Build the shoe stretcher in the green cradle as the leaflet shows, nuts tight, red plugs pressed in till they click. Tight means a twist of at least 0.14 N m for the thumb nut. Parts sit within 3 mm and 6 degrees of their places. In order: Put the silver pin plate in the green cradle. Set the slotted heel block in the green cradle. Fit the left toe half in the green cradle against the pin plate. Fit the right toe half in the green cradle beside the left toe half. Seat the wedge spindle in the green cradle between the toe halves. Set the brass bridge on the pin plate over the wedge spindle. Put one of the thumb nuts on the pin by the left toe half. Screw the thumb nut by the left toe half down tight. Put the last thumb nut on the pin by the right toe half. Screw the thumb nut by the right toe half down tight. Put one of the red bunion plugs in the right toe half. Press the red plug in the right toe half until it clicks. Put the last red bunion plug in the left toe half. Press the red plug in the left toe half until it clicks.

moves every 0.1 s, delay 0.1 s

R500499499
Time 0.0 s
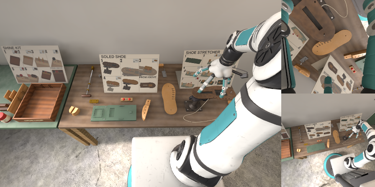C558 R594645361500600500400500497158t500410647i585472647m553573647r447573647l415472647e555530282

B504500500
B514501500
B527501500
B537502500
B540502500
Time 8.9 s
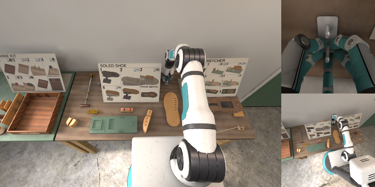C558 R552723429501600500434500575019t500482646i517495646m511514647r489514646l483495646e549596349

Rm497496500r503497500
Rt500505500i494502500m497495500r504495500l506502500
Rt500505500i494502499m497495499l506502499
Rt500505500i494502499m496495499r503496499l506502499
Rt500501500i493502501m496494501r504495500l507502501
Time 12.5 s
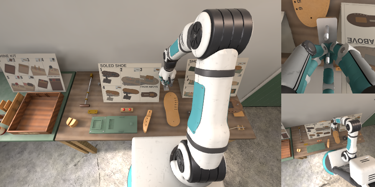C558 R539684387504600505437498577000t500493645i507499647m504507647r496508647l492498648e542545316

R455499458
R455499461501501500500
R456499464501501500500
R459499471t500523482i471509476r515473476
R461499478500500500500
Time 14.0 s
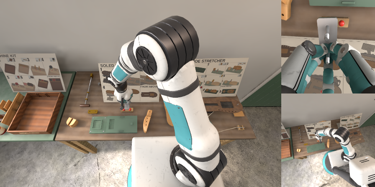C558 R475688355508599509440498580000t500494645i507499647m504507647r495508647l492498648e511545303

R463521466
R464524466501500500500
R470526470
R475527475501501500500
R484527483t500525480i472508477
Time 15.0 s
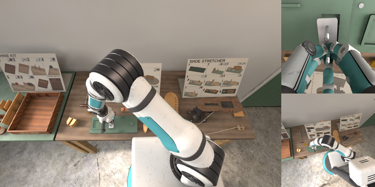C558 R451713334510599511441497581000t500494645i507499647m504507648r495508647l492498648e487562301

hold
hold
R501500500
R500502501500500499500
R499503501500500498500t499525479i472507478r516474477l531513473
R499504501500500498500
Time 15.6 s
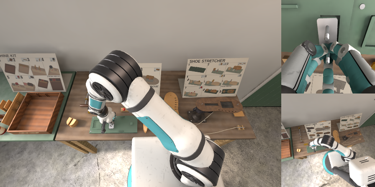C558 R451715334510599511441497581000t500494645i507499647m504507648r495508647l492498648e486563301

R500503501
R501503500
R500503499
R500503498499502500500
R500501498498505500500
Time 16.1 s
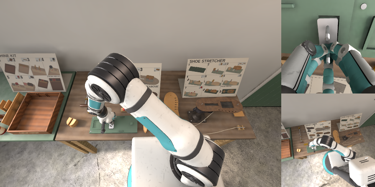C558 R450717335512599511441498581000t500494644i507500647m504507648r495508647l492498648e484566302

R501501499496505500500
R502501500495502501500
R501501500496499501500
R500501500498497502500t499525479i473507479m480472472l531513473
R502501500498498505500
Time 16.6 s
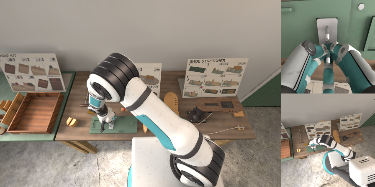C558 R450719334512599504445503583000t500494644i507500647m504507648r495508648l492499648e484567304

R504502500497499509500
R504502501497499507500
hold
R501500499499500501500
hold
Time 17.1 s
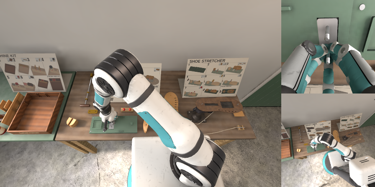C558 R451720335503600500442501582000t500494644i507500647m504507648r495508648l492499648e487567307

hold
Rt499523482i476506482m482474475r514475479l528512477
Rt500511493i488503493m491487491r507488492l514506491
Rt500499500i500500499m500500499r500500501l500500499
Ri501500500m500501500r500501500l499500500
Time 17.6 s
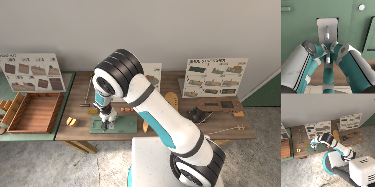C558 R451720335502600500442501582001t500493645i507499647m504508648r495509648l491499648e487567307

Rm500501499
Rt500500499i500500499m500501499r499501499l500500499
Rt500499499i501499499r499501499l499500499
Rt500494500i507497499m503505500r495505499l494498499
Rt500489500i511495498m506507499r493506499l491496498
Rt500491501i508496499m507507499
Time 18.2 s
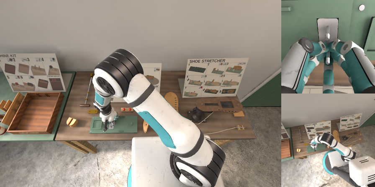C558 R451720335502600500442502582009t500488645i511498646m506511647r492512647l488497647e487567307

R500499500501500500500t500496501i504498500m507506499r497502500l497498500
R500494500i501499501m502501500r500499500
R501486499t500501501m499498501
R501479499t500501501i499500501r501499500
R501475499r502499500l501500500
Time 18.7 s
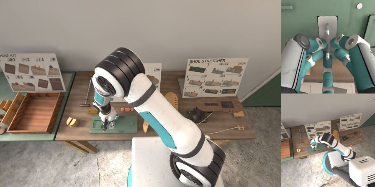C558 R451717335502600500442501582021t500482646i518495646m511515647r489514646l483495647e488565306

R501477499
R501482499i499500500r501500500
R501489499
hold
hold
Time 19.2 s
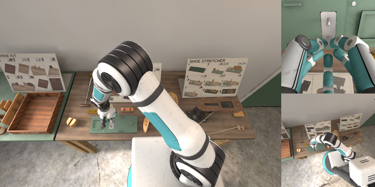C558 R451708335502600500442501582018t500483647i517495647m510514647r490514647l484495647e492558303

hold
Rt500494502i508497503m503505502r497505502l492497503
Rt500474507i529491507m515521507r485521507l471491507
Rt500455507i561480502m530542506r470541506l439480503
Rt500441500i579474487m533546501r467545501l421474487
Rt500455495i565479481m530541493r470542493l435479481
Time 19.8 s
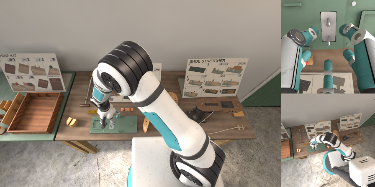C558 R451708335502600500442501582082t500450654i554483654m529540654r472539654l446483655e492558303

Rt500469492
Ri516495489r490514495
Ri511496491l489496491
Ri508497493l492497493
R499498500t500509500m499498500r502497500
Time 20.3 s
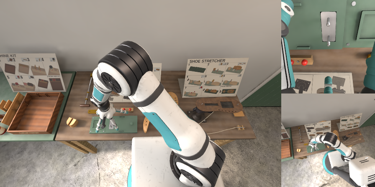C558 R451708335502600500442501582158t500410646i609465632m552572647r447573647l391465633e492558303

R495496499t500515500m496495500r504494500
R490495499500499500500m494492500r505492500
R485495499500496500500t500508500m494491500r506492500
R481495499500494500500t500505500m494491500r506491500
R476494498500491501500t500504500m494491500r506491500
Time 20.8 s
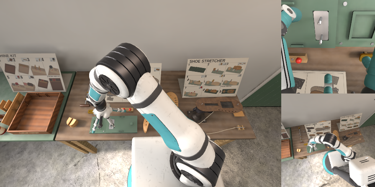C558 R445706335503600500439501579138t500425647i613463629m546563647r454563647l387463629e491559302

R472494498500488501500t500504500m493491500r506491500
R469494498500486500500t500505500m493491500r506491500
R467495499500485500500t500506500m493491500r507491500
R467496499500485501500t500507500m493491500r507491500
R467495499500485501500t500507500m493491500r507491500
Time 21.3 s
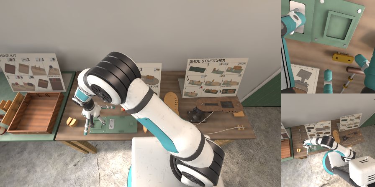C557 R429704335502600501422501563111t500433647i613463629m536550647r463550647l387463629e486563300

R467496498500485501500t500508500m493491500r507491500
R467496498500485501500t500508500m493490500r507491500
R467497498500486501500t500508500m497496500r506491500
R467497499500486501500t500508500m497496500r503496500
R468498499500485501500t500510500m498497500r502496500
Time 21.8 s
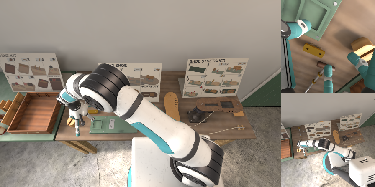C557 R410702334501600501408501539083t500445647i613463629m528538647r473538647l387463629e479571298

R468499498500486501500t500510500
R470500498500487500500t500505499i499501501m497495499r504494499l501500501
R473501499500488500500t500501500i500501500m499499500r501499500l500500499
R476502499500488501500t500502500i501500500l500500499
R478503499499490501500r499502500l499500499
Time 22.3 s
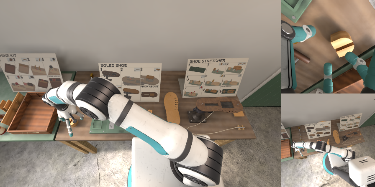C557 R394703334501600501401501515070t500454646i612464630m525534647r475533647l388463630e472582298

R481504499500492501500
R485506499500493501500
R488507498500495501500
R491508498500497500500
R495509499500498500500
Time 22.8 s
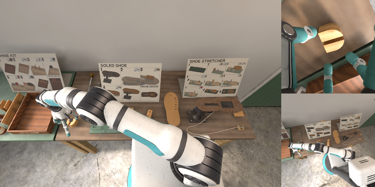C558 R385706333500600500400500502070t500457647i612464630m525535647r474535647l387463628e468594297

R498509499
R500506499
R501503499
R501501500
hold
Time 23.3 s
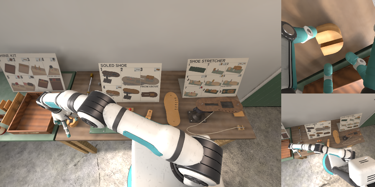C557 R384710333500600500400500500070t500457647i612464630m525535647r474535647l387463629e467599298

R501499499
hold
R501501499
R500507499
R499514499
R500517499
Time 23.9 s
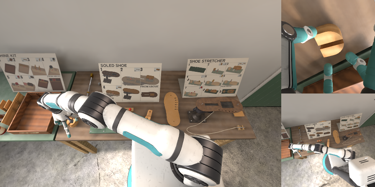C557 R383713333500600500400500500070t500457647i612464630m525535647r474535647l387463629e466601298

R501517499
R501512499
R501507499
hold
hold
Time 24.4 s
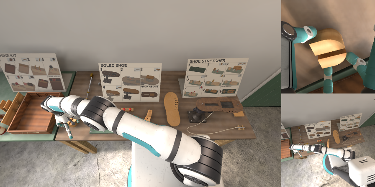C558 R383720333501600500400501500070t500457647i612464630m525535647r474535647l387463629e466608298

hold
Rt500503500m498497500r502498500
Rt500505500m497495500r503496500
Rt500505500r503496500
Rt500505500m497495500r503496500
Rt500505500m497496500r503496500
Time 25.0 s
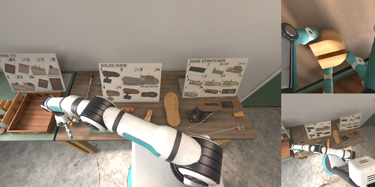C558 R383720333500600500400500500062t500461647i612464630m523531647r477532647l387463629e466608298

Rt500505500m497496500r503496500
Rt500499500m500500499r503496500
Rt500503499m498497499r501498499l501500501
Rt500507497i499500501m496494497r503495497l504501504
Rt500512496i495501504m494492497r505494497l506502505
R501495499t500512496i492502506r505493497l506502505
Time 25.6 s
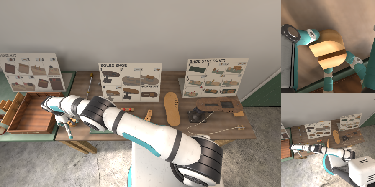C558 R383720333500600500400500500056t500463647i612464630m521528647r479529647l387463629e466608298

R501487499i493502506l506502505
R501480499i494502505m495492497l506502505
R502481499i494502504l506502505
R502486499l506502504
R501493500i497501502l506502504
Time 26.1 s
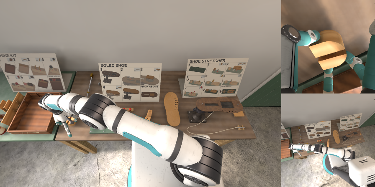C557 R383714333500600500400500500054t500465646i602467638m520528646r480529646l397466637e466603298

Ri494502503l506502504
R501499499i493502504l506502504
Ri495502503
Ri495502503
R502498499
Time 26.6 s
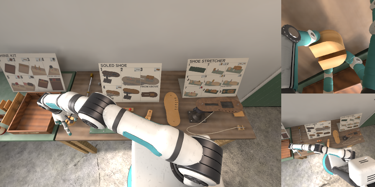C558 R383713333500600500400500500054t500465646i594469643m520528646r480529646l405469643e466602298

R509497499500502501500
R518495498500505501500
R527492497500515501500
R533491496499525501500
R536491497499531501500
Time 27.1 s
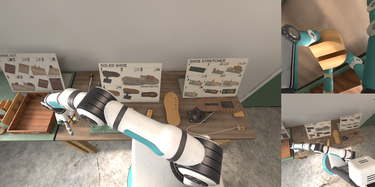C558 R389711333499600500401499511054t500465646i591471645m520528646r480529646l406469644e469592298

R537492497499532501500
R536492496500533502500
R536493496500533502500
R536494496500533501500
R536496497500533501500
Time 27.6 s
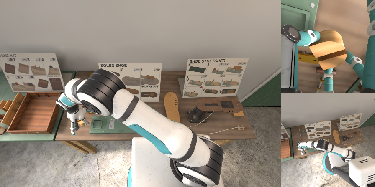C557 R408708331495600500424496565054t500465646i591471645m520528646r480529646l406469644e477574298

R534499496500530501500
R531502497500527501500
R525506497500520501500
R518511498501512500500
R510512498501506500500
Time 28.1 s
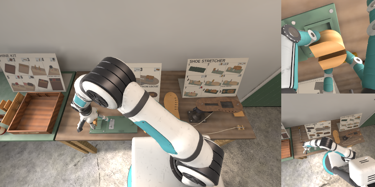C557 R424709330494600503467495594054t500465646i591471645m520528646r480529646l406469644e483565298

R504511499
R502506499m496492497r503492497
R502502499500500500500
hold
hold
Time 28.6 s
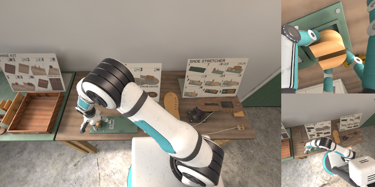C558 R427714330494600504472494596054t500464646i591471645m520528646r479528646l406469644e482567299

hold
R501500499501500501500
R502501499501499502500
R502502499
R502503500501500501500
R501503499
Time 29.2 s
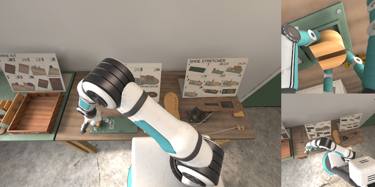C557 R427714330492600505471493596054t500464646i591471645m520528646r479528646l406469644e482567299

R502501498500500499500
R501501499497500497500
R500502501495500495500
R499503501495500495500
R499502501497500497500
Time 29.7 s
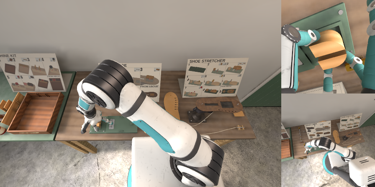C557 R427716330496600502471497596054t500464646i591471645m520528646r479528646l406469644e481569300

hold
R500499500
hold
hold
Rt500509497m497493498r504494498
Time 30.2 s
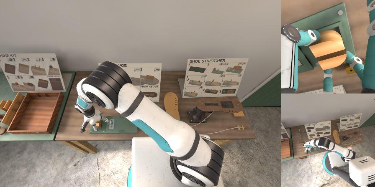C558 R427717330499600499471500596054t500464646i591471645m520528646r479528646l406469644e480571301

Rt500504499m499497499r502498499
Rt500499500m500501500r499500500
Rr499500500
Rt500499500m500501500r499500500
Rm501501500r499501500
Rt500498500m502502500r498502500
Rt500496500m502503500r498503500
Rm502502500
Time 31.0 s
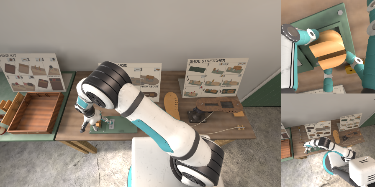C558 R427717330499600499471500596059t500462647i591471645m522530647r478530646l406469644e480571301

Ri510497494m502502500l491497494
Ri516495490l489497493
R501491499i516495489l489497492
R501481500i511496492l491497493
R501478500i507497493r500501500
